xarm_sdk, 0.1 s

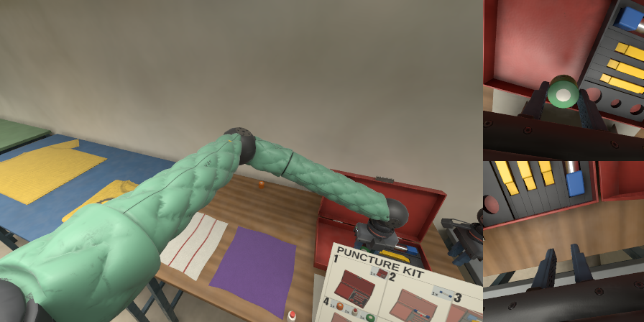R 742 -555 93, 0 0 -100, 100 -1 0, 24. L 654 -254 96, 0 0 -100, 9 -100 0, 45. Base. Camera 141 27 756, 77 29 -56, 35 -94 0
right.set_servo_cartesian([742.2, -554.9, 93.0, -180.0, -0.1, 89.6])
right.set_gripper_position(184)
left.set_servo_cartesian([653.7, -254.5, 96.5, -180.0, 0.1, 4.9])
left.set_gripper_position(345)
base.move(0.0, 0.0, 0.0)

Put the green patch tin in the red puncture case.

right.set_servo_cartesian([742.0, -554.9, 92.7, -179.9, -0.1, 89.6])
left.set_servo_cartesian([633.2, -299.0, 86.2, -179.9, 0.1, 1.9])
left.set_gripper_position(271)
